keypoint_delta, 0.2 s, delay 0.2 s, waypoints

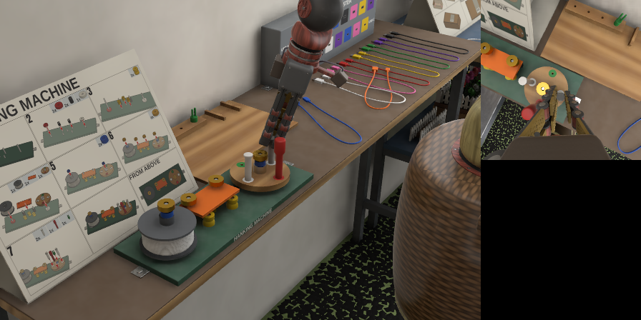R 65 669 1237, -28 96 4, 16 0 99, 14. Base. Camera 761, 0 51 86, 100 0 0

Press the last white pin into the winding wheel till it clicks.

R500500498498500489502500511 B500500501
